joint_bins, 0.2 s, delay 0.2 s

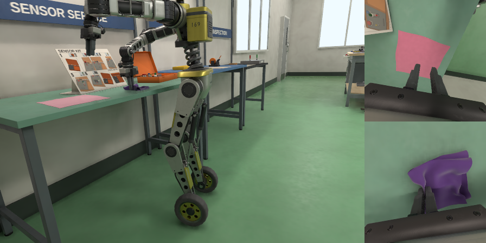R joints 77 -6 -108 81 -99 76 -76, 349 83 840, -1 -7 -100, -23 -97 7, 5. L joints 92 56 -85 106 -97 102 -59, 444 291 1046, 6 19 -98, -95 30 0, 25. Torso joints 459. Base. Camera -379 1312 1011, 31 -91 -28, -95 -31 -5

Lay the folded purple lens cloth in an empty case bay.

138 139 137 146 135 133 131 13 128 128 128 128 128 128 128 57 128 128 128 128
